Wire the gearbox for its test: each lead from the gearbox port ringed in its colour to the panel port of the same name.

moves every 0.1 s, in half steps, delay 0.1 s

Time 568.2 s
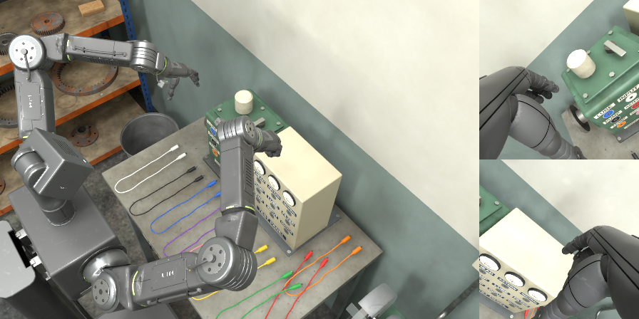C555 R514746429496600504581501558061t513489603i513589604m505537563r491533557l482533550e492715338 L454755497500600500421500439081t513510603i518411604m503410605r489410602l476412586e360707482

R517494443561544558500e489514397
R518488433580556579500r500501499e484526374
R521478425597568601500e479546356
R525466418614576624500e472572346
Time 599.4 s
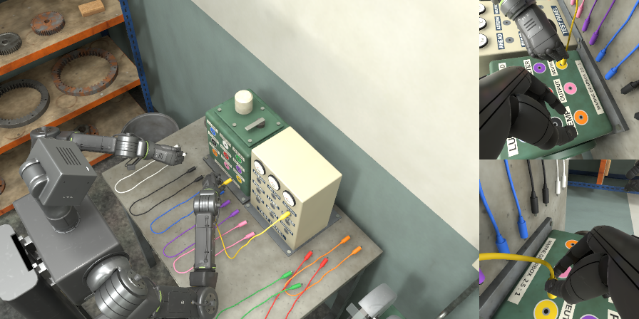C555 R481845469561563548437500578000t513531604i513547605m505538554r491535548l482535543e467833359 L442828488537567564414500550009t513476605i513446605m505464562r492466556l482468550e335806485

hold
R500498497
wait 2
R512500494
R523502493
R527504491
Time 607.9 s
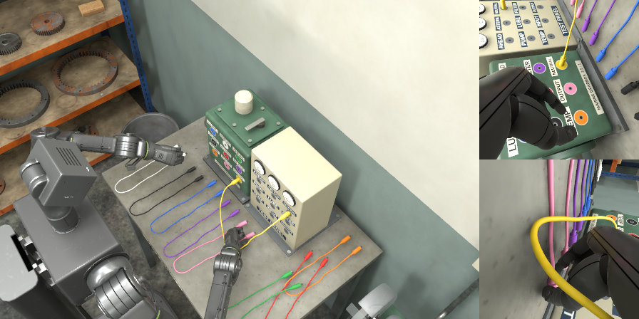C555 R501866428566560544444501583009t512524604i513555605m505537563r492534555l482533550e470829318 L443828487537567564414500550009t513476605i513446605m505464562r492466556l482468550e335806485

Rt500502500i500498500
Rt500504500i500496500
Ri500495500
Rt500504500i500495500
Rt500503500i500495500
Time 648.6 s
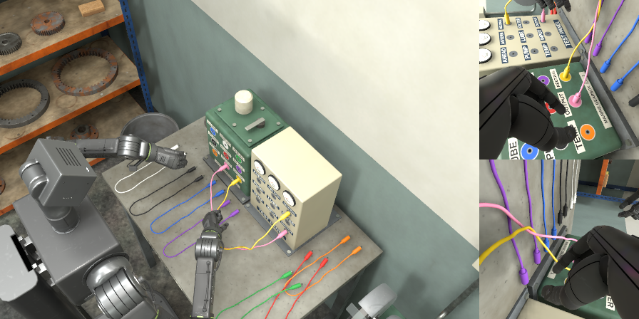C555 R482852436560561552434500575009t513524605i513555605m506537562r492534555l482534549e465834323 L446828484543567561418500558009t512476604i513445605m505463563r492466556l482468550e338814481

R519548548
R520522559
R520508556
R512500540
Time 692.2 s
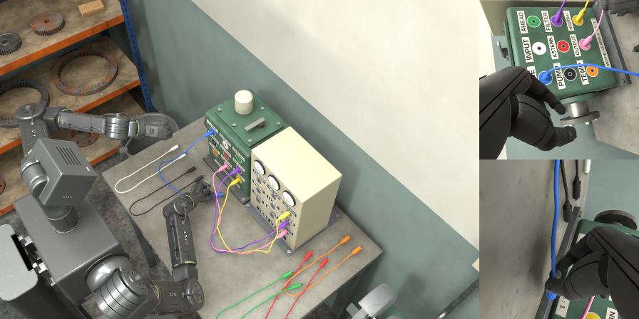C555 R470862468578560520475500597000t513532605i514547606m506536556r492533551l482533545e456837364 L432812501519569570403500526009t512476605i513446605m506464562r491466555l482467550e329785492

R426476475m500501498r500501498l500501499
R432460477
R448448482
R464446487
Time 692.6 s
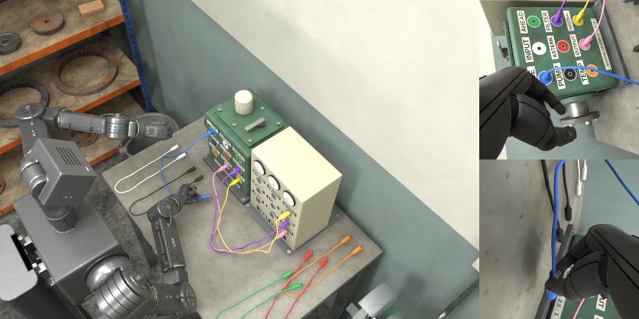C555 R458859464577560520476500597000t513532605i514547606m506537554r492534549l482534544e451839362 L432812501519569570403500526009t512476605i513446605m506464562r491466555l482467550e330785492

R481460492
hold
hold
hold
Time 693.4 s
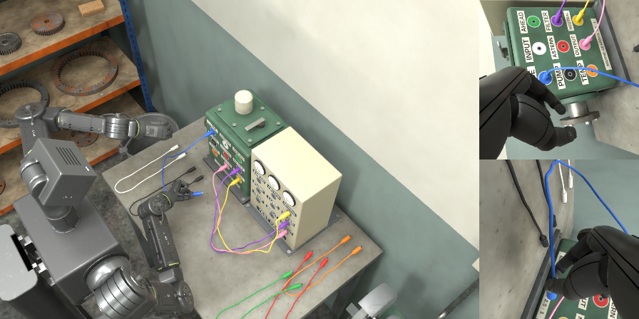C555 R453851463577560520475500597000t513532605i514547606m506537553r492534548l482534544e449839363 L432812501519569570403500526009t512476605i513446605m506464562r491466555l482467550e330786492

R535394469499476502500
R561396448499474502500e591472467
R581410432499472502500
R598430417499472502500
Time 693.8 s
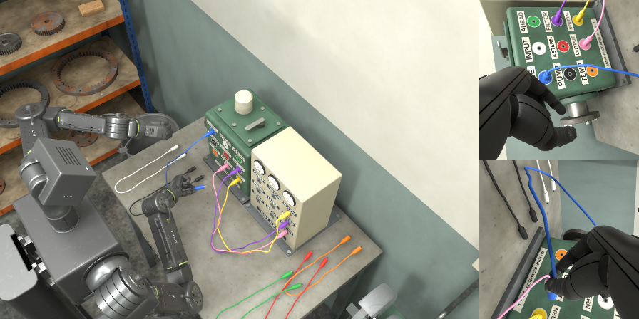C555 R457837459574561528464500593000t513532605i514547606m506537553r492534548l482534544e458837361 L432812501519569570403500526009t512476605i513446605m506464562r491466555l482467550e330786492

R609446410499474502500 L500498497500500500500
R612456405499476502500
R615460405500476503500
R615466407500476503500
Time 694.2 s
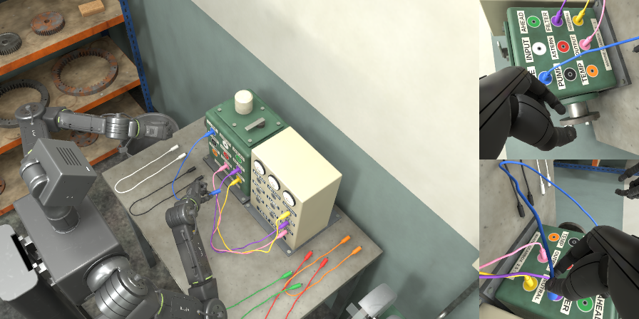C555 R474827446568562539450501587000t513532605i514547606m506537553r492534548l482534544e476829345 L432812501519569570404500526009t512477605i513446605m506464562r491466555l482467550e329785492

R618472414502478501500 L498498496
R614492439500484500500
R610514466500490500500
R597530489
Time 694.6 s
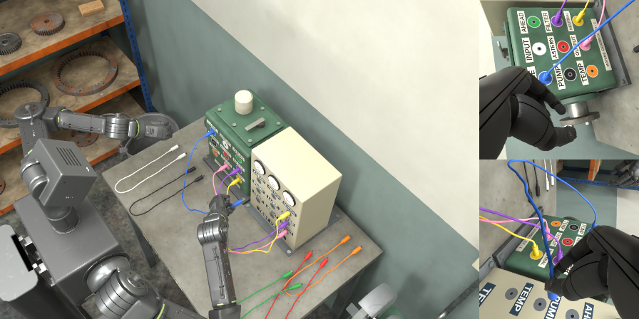C555 R492823433562563547439500580000t513532605i514547606m506537553r492534548l482534544e487815324 L432812501519569570404500526009t512477605i513446605m506464562r491466555l482467550e329785492

R585536498
R571532500
R556526496
R536516495
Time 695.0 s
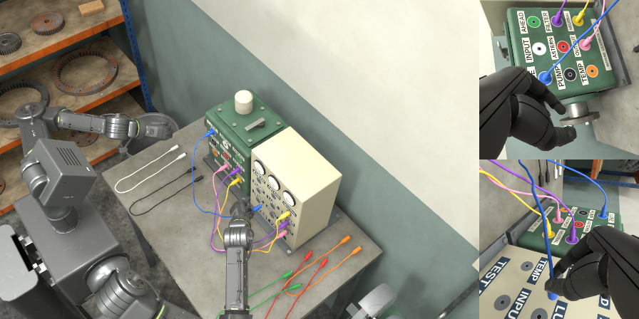C555 R507828432561563548438500578000t513532605i514547606m506537553r492534548l482534544e490810320 L432812501519569570403500526009t512476605i513446605m506464562r491466555l482467550e329785492

hold
hold
hold
R500498497
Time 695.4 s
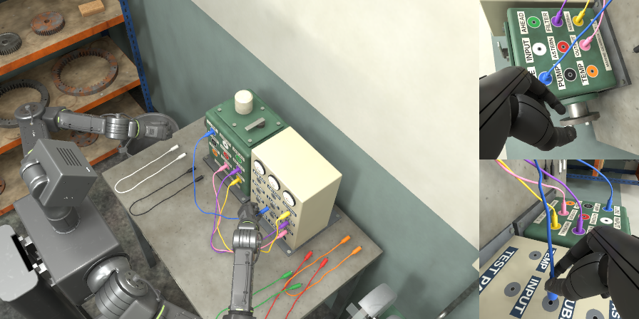C555 R512830431561563548438500578000t513532605i514547606m506537553r492534548l482534544e490809320 L432812501519569570403500526009t512476605i513446605m506464562r491466555l482467550e329785492

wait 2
R503500500
R506502499
R506504502
R506502502
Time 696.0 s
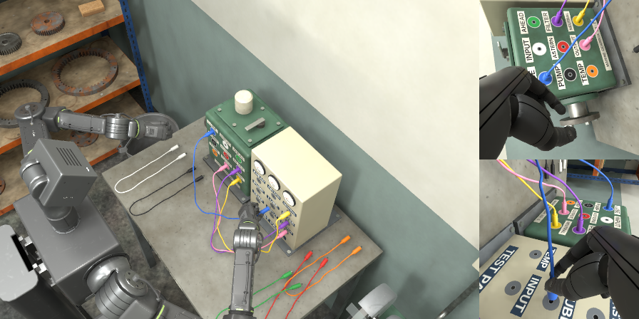C555 R513830431561563548438500578000t513532605i514547606m506537553r492534548l482534544e490809320 L432812501519569570403500526009t512476605i513446605m506464562r491466555l482467550e329785492

hold
R503498502
R503498502
R505498504
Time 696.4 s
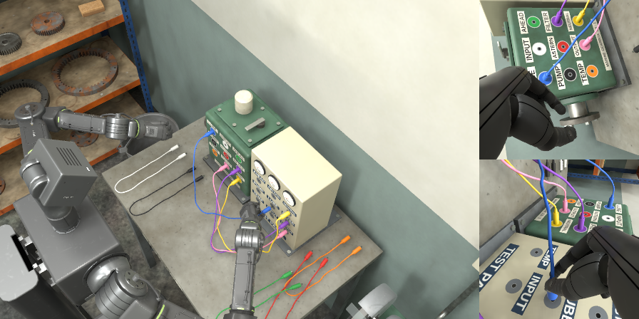C555 R514831432561563548438500578000t513532605i514547606m506537553r492534548l482534544e490809321 L432812501519569570403500526009t512476605i513446605m506464562r491466555l482467550e329785492

R505498504
R508498503
R510500503502500497500
R512500504505500494500
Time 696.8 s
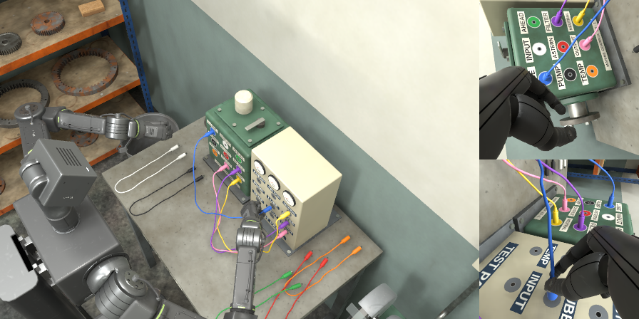C555 R514831433561563548438500578000t513532605i514547606m506537553r492534548l482534544e491809322 L432812501519569570403500526009t512476605i513446605m506464562r491466555l482467550e329785492

R514502505507500491500
R517502508509500489500
R518502509509500489500
R520504510507500491500
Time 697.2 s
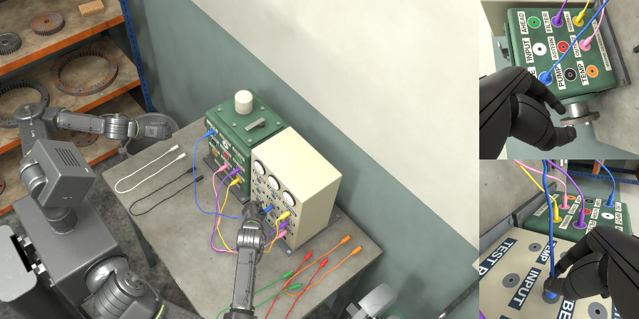C555 R516831433563559550438500578000t514532605i514547606m506537553r492534548l482534544e490810322 L432811501519569570403500526009t512476605i513446605m506464562r491466555l482467550e329785492

hold
hold
hold
hold
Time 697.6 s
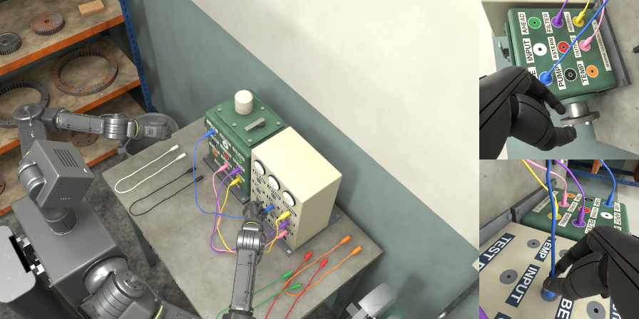C555 R517831434565555552437500578000t515532605i514547606m506537553r492534548l482534544e490810322 L432811501519569570403500526009t512477605i513446605m506464562r491466555l482467550e329785492

R509502502
R503502500
R495500496
R492500494
R492500494
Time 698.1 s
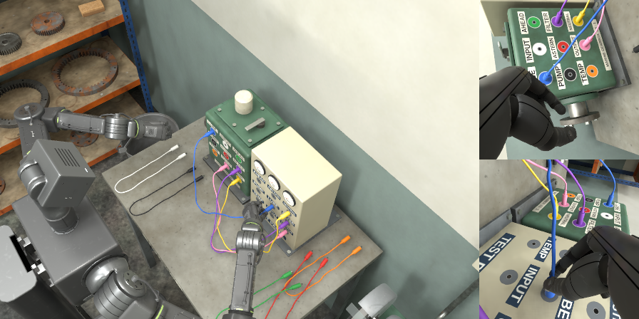C555 R516831434565555552438500578000t514532605i514547606m506537553r492534548l482534544e490811321 L432811501519569570403500526009t512476605i513446605m506464562r491466555l482467550e329785492

hold
hold
hold
hold
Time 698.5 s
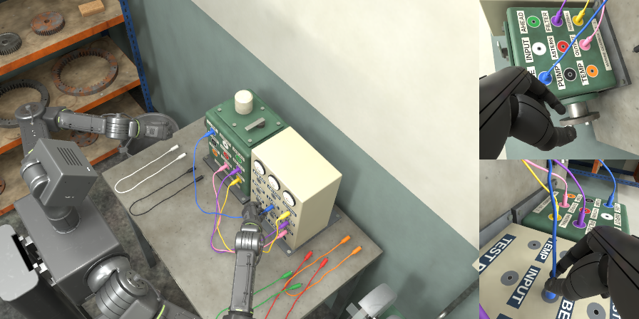C555 R516831433566555552438500578000t513532605i514547606m506537553r492534548l482534544e489811320 L433812501519569570403500526009t512477605i513446605m506464562r491466555l482467550e329785492

Rr500501500
Rt501506498i501494498m500500502r500501501l500500501
Rt500498499i500502499m500500504r500500502
Rt500493499i499507499m500500505r500499504l500499504
Rt500493499i499508499l500499503
Rt500494500i499506500m500500502
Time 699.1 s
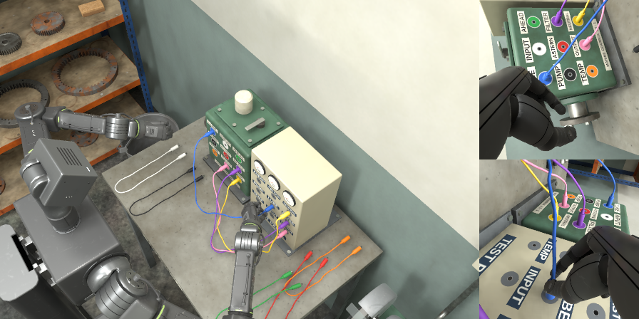C555 R516831433566555552438500578001t513529604i514549605m506537557r492534551l482534546e489811320 L432812501519569570403500526009t512477605i513446605m506464562r491466555l482467550e329785492

R498498499t500497500m500500502r500500502l500500501
Rl500500501
Rm500500502r500500502l500500501
Rr500500502l501500501
Rl501500501
Rm499500501
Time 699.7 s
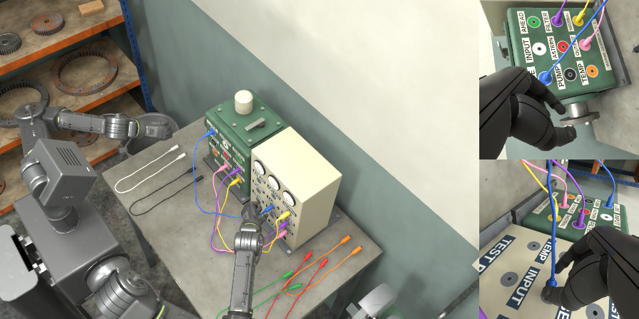C555 R515831433566555552438500578010t513524604i513555605m506537561r492534555l482533549e489811320 L432812501519569570403500526009t512477605i513446605m506464562r491466555l482467550e329785492

Rl500500501
hold
Rm500499501
Le504522495
L500498497e507552488
Le513584477
Le520608468
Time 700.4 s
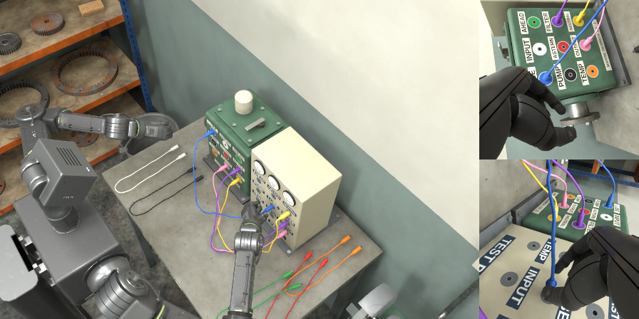C555 R515831433566555552438500578009t513524604i513555605m505536562r492534555l482533550e489811320 L433811501519569570404500526009t512477605i513446605m506464562r491466555l482467550e330788491

Le528620458
Le541626448
Le552626439
Le563618435
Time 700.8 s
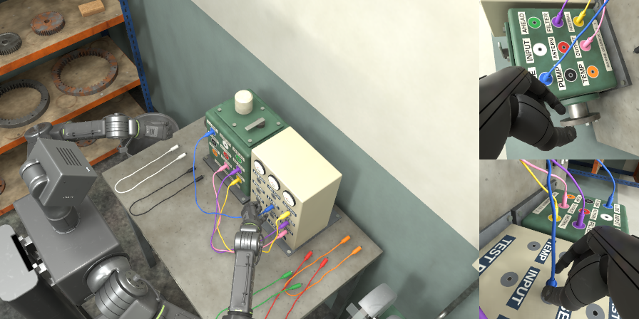C555 R515831433566555552438500578009t513524604i513555605m505536562r492534555l482533550e489811320 L433811501519569569404500527009t512477605i513446605m506464562r491466555l482467550e333806485

Le552586449
L498500499
hold
hold
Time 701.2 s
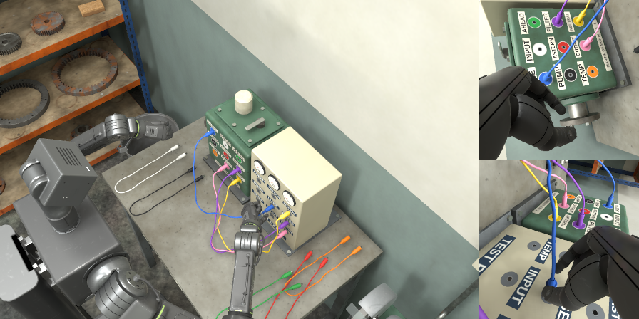C555 R515831433566555552438500578009t513524604i513555605m505536562r492534555l482533550e489811320 L433812501519569569404500526009t512477605i513446605m506464562r491466555l482467550e341821476

hold
hold
R486488489 L499516489501510498500e476492499
R471476475 L502536478502522497500e452482493
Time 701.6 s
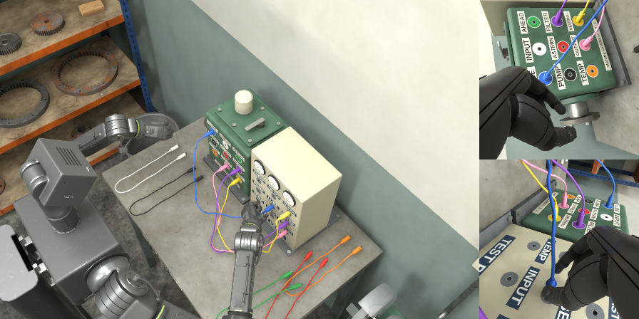C555 R515831433566555552438500578009t513524604i513555605m505536562r492534555l482533550e489811320 L433812501519569570404500526009t512477605i513446605m506464562r491466555l482467550e342822476

R457460454500504500500 L503558467505534496500e435484482
R454450436498508503500 L505570461505540496500
R471450417497518508500 L505580458506544495500
R495456402496526512500 L508582458506546495500
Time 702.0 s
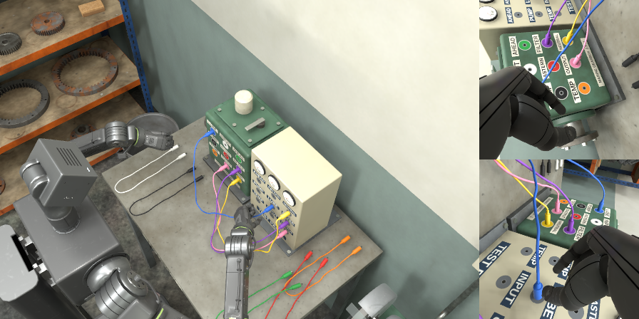C555 R509824426567555550440500580009t513524604i513555605m505536562r492534555l482533550e488809314 L434821496533567567410500544009t512476605i513446605m506464562r491466555l482467550e333819474

R514462394493534515500 L508584458506548495500
R524466392492536517500 L509582456506548495500
R528468393491538515500 L508584458506548495500
R528468395491538515500 L508586461506546495500e489462524
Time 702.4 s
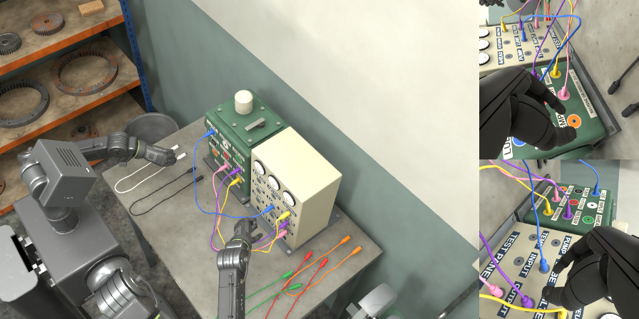C555 R511819408569562536455499589009t513524604i513555605m505536562r492534556l482533550e485801301 L436835489551563558425501566009t512476605i513446605m506464562r491466555l482467550e325816472

R524472410492532514500 L507594468504542495500e503472525
R520478429494526511500 L511602476504534495500e517490521
R512486456 L516604489502522497500e527514511
L523598500
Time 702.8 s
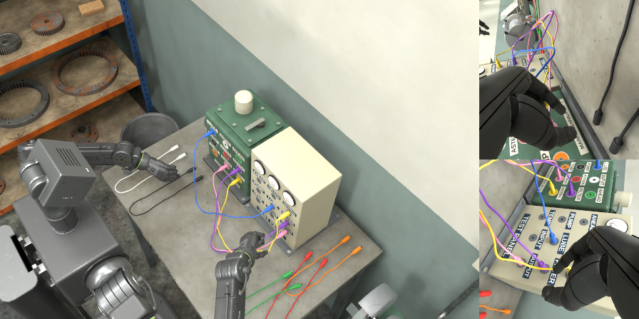C555 R515815394569569521471499596009t513524604i513555605m505536562r492534556l482533550e483785290 L438850483565560546442501581009t512477605i513446605m506464562r491466555l482467550e325811475

L538570507
L554540509
L564514509
L562502508
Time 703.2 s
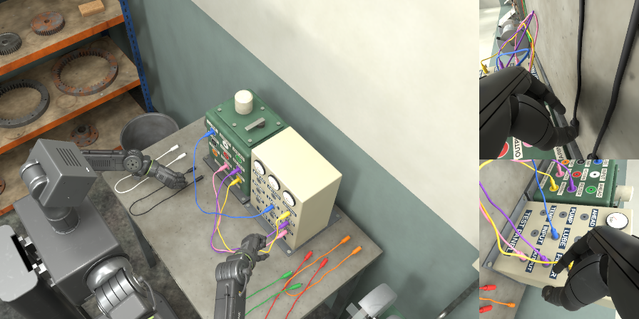C555 R516814392569569519473500596009t513524604i513555605m505536562r492534556l482533550e482781288 L445862484567560544444500583009t512477605i513446605m506464562r491466555l482467550e332817475

L545498504
hold
hold
hold
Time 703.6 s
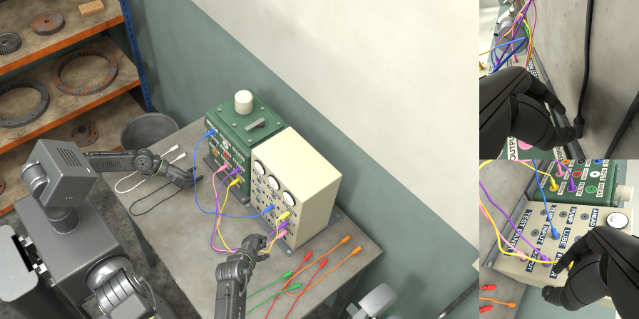C555 R516814392569569519473500596009t513524604i513555605m505536562r492534556l482533550e482781288 L453862485567560544444500583009t512477605i513446605m506464562r491466555l482467550e339822475

hold
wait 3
R497498500 L496500502
L495500504
hold
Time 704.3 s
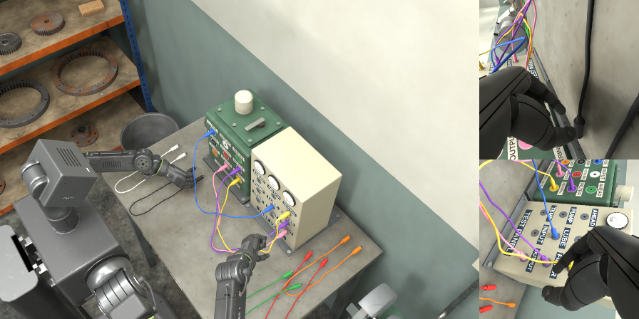C555 R516814392569569519473500596009t513524604i513555605m505536562r492534556l482533550e482781288 L453862485567560544444500583009t512477605i513446605m506464562r491466555l482467550e340822475

R497500500
hold
hold
hold
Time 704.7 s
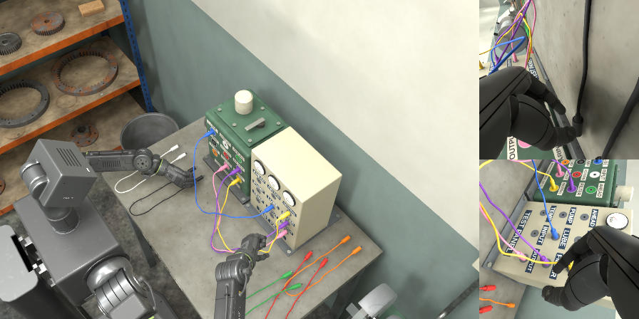C555 R515814392569569519473500596009t513524604i513555605m505536562r492534556l482533550e482782288 L452862486567560544444500583009t512477605i513446605m506464562r491466555l482467550e339822475

L503506502502502501500
L508512503
L508518503
L504518501
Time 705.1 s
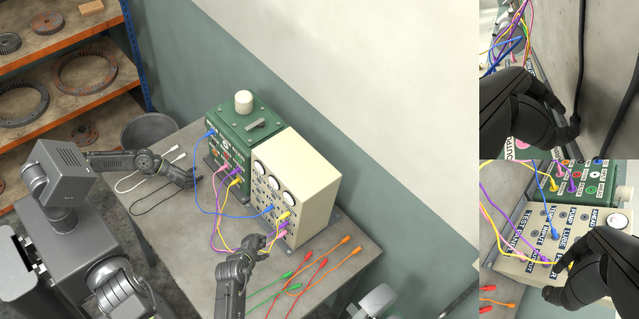C555 R515814392569569519473500596009t513524604i513555605m505536562r492534556l482533550e482782289 L453863486567560544445499583009t512477605i513446605m506464562r491466555l482467550e340822475

L500516500
hold
L497506500
hold
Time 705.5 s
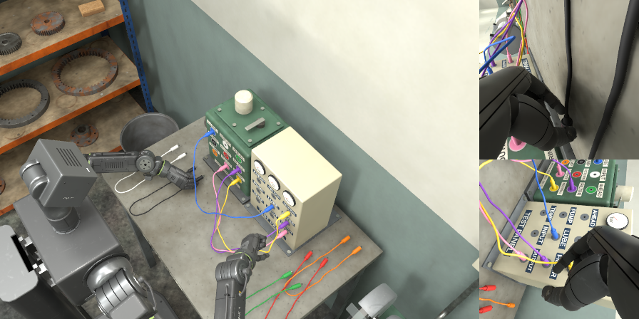C555 R516814392569569519473500596009t513524604i513555605m505536562r492534556l482533550e482782289 L453866486567560544445499584009t512477605i513446605m506464562r491466555l482467550e341823474

hold
Lt500497500i500502500
L498498499t500495500i500504500
Lt500495500i500504500
Lt500495500i500505500
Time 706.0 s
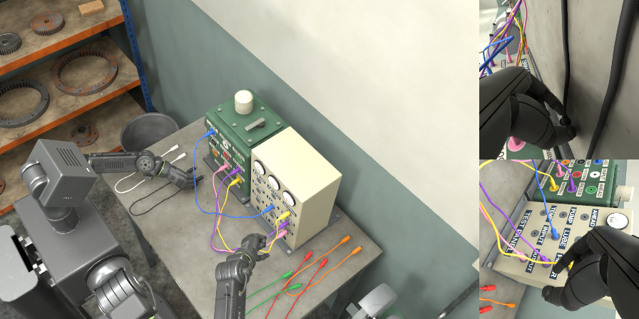C555 R516814392569569519473500596009t513524604i513555605m505536562r492534556l482533550e482782289 L453866486567560544445499584006t512474605i513448605m506464562r491466555l482467550e341823474

Lt500495500i500505500
Lt500495500i501505500
Lt500499500i500503500
Lt501495498i501506498
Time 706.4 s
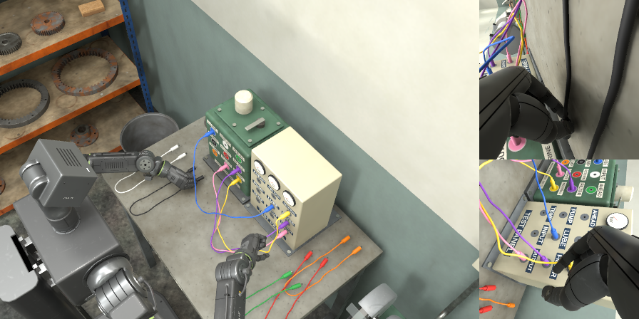C555 R516814392569569519473500596009t513524604i513555605m505536562r492534556l482533550e482782289 L453866486567560544445499584000t512470605i513452606m506464562r491466555l482467550e341823474

Lt501491496i501509496m500500497r500500497l500500498
Lt501491497i501508497
L496496499t501490497i501509497
L486486495m500500497r500500498l501500498
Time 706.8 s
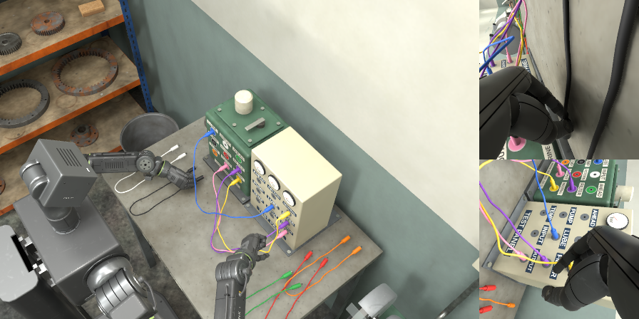C555 R516814392569569519473500596009t513524604i513555605m505536562r492534556l482533550e482782289 L453866486567560544445499584000t512469604i513453605m506463560r491466553l482467548e341823474

L473474489r500500498
L450474483m500500497r500500498l501499498
L429478477
L416476475m500500497r500500498l500500498
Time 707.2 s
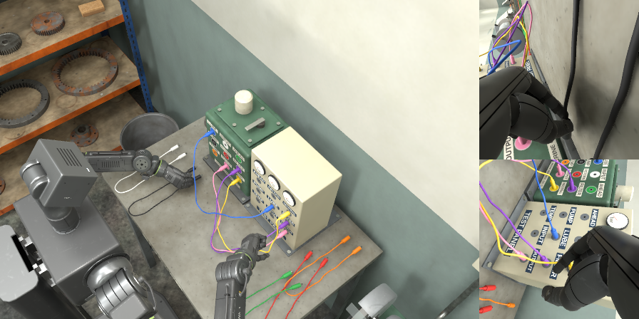C555 R516814392569569519473500596009t513524604i513555605m505536562r492534556l482533550e482782288 L450863485566560544445499583000t512468604i513453606m506463557r492466551l483467546e337821475

L417466473
L436450475e438438508
L458442480e457450507
L478452486e476468504
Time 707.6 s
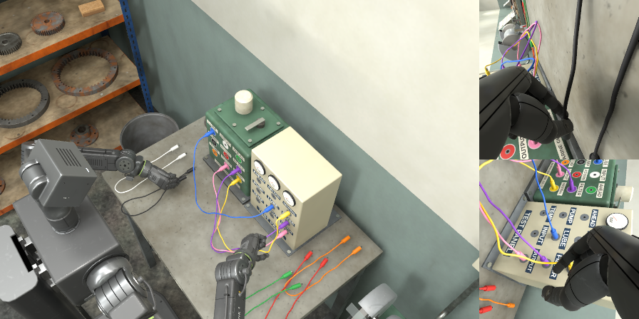C555 R515814392570569519473500596009t513524604i513555605m505536562r492534556l482533550e482782289 L437858481566560544445499583000t512468604i513453606m506463554r492466549l482467544e325811476

Lm500499500r500499499l500499499e489482504
hold
hold
hold
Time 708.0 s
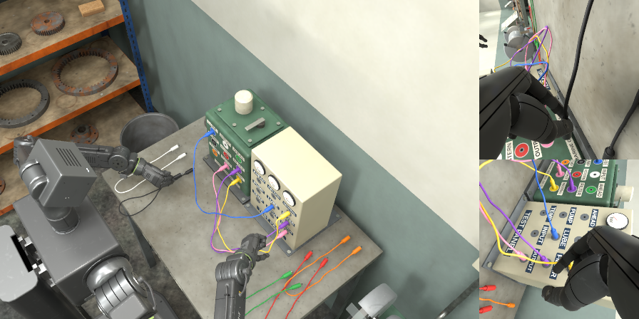C555 R516814392569569519473500596009t513524604i513555605m505536562r492534556l482533550e482782289 L434852480566560544445499583000t512468604i513453606m506463554r492466548l482466543e322807477

hold
L495476496r500499499
L495450491
L500418474e491490498
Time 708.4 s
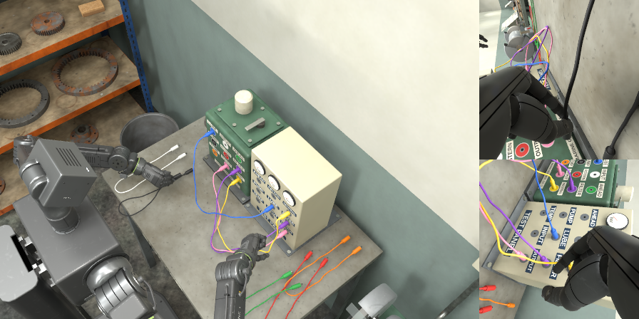C555 R515814392569569519473500596009t513524604i513555605m505536562r492534556l482533550e482782289 L434851480567560544445499584000t512468604i513453606m506462554r492465548l482466543e322806477

L510402455499498502500
L530406429
L550424413
L571450403500498500500
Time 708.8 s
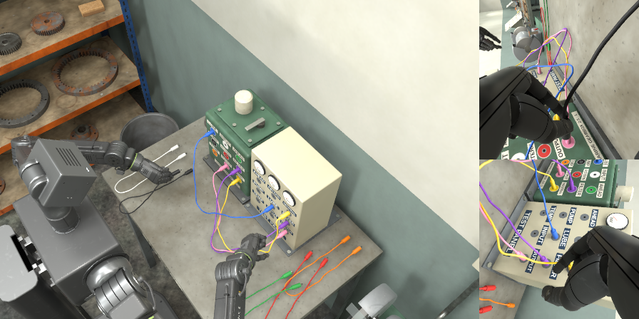C555 R515814392570569519473500596009t513524604i513555605m505536562r492534556l482533550e482782289 L436838473566561544445499583000t512468604i513453606m506462554r492465547l482466543e321808476

L586470397498498499500e625626450
L589480392498498499500e639618439
L587482385e644602429
L582480382500498500500e642582425
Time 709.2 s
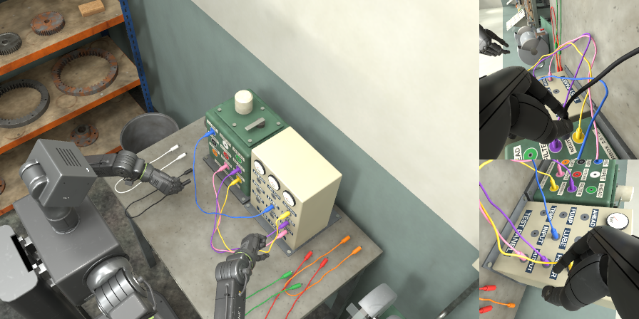C555 R516814393569569519473500596009t513524604i513555605m505536562r492534556l482533550e482782289 L448832457565561545443500582000t512468604i513453606m506462554r492465547l482466543e339827468

L579478382e640564421
L579480382e635548418
L581482386497500500500e630532421
L586484390497500500500e629510448
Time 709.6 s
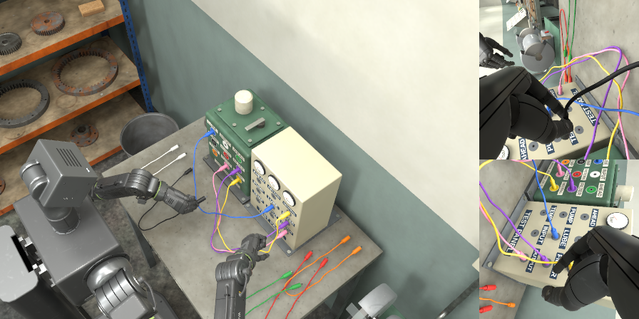C555 R516814392570569519473500596009t513524604i513555605m505536562r492534556l482533550e482782289 L462829438564561546442499582000t512468604i513453606m506462554r492465547l482466543e362839455

L590484400e631486485
L603488436499498502500e627460528
L613490482e620438563
L613496530e600420590
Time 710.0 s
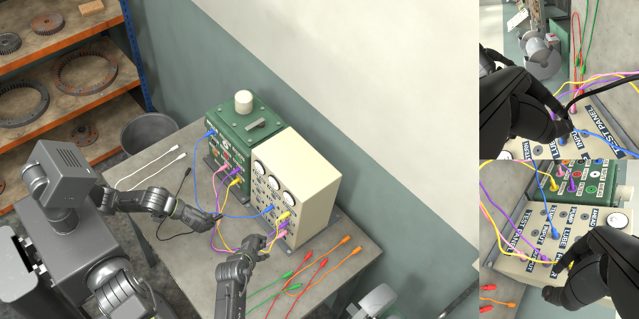C555 R516814392569569519473500596009t513524604i513555605m505536562r492534556l482533550e482782289 L477826422563562546442499581000t512468604i513453606m506462554r492465547l482466543e383839450

L605500564e574420591
L583504580e542436573
L559506581e518456552
L537510572498498499500e502472537
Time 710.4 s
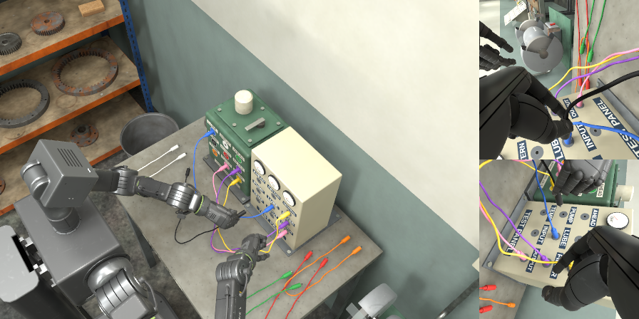C555 R516814392569569519473500596009t513524604i513555605m505536562r492534556l482533550e482782289 L495826428563563546441499581000t512468604i513453606m506462554r492465547l482466543e398827463

L524512564e495482529
L519512558e494486523
L513510551498500499500
L509506537
